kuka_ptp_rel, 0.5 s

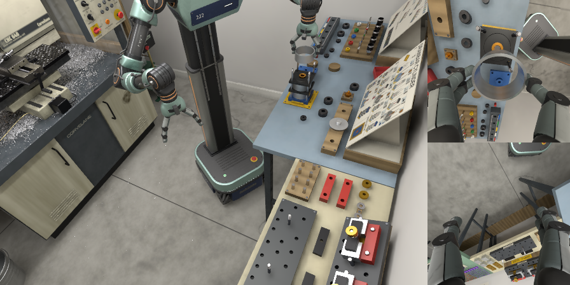R joints 7 41 118 45 -111 -70, 437 -361 1098, 12 2 -99, 0 100 2, 126, tips 0 -75 146, 12 74 147, -12 74 147. L joints -10 50 136 53 -109 71, 325 327 1084, 0 0 -100, -81 -58 0, 80, tips 0 51 146, 12 -47 147, -12 -47 146. Torso joints 892. Base. Camera 1225 -530 1866, -63 23 -74, 48 86 -15

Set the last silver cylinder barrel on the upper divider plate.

R: PTP_REL {A1 0.01, A2 -0.16, A3 0.22, A4 -0.16, A5 -0.22, A6 0.09}
L: PTP_REL {A1 -0.32, A2 0.80, A3 0.00, A4 0.51, A5 0.75, A6 0.30}
L: GRIP(65.5)
SET_base({forward 1.6, left 0.9, turn_left -4.58})
